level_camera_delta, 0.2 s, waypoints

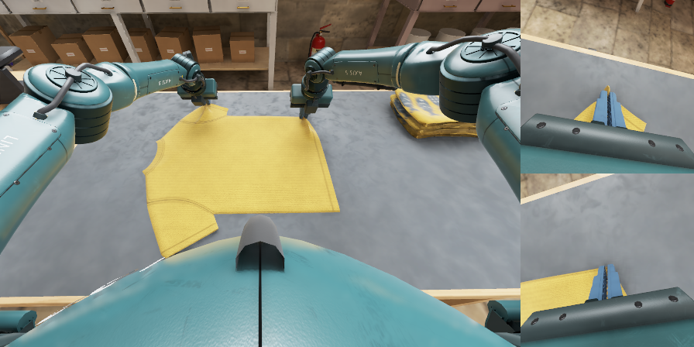R 143 425 580, 0 93 38, 100 0 0, 4. L -190 425 657, 0 80 60, 100 0 0, 3. Base. Head 0 52. Camera 1282, 0 79 62, 100 0 0

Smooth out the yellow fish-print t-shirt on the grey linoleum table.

R497504500499500500499 L499506499498499501499 B500500500
